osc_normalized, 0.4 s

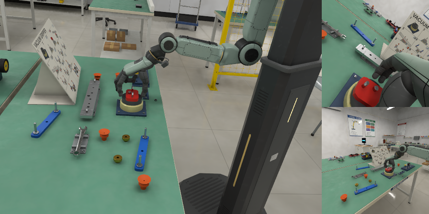R 298 430 880, 1 2 -100, 50 87 3, 76, tips 19 8 149, 31 103 150, 8 103 150, -13 48 79. Base. Camera -645 1004 1432, 69 -54 -48, -56 -82 11

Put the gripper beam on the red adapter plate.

[0.003, -0.005, 0.075, 0.000, 0.000, 0.000, -0.32, 0.000, 0.000, 0.000, 0.000, 0.000, 0.000, 0.000, 0.000, 0.000, 0.000, 0.000, 0.000, 0.000, 0.000, 0.000]
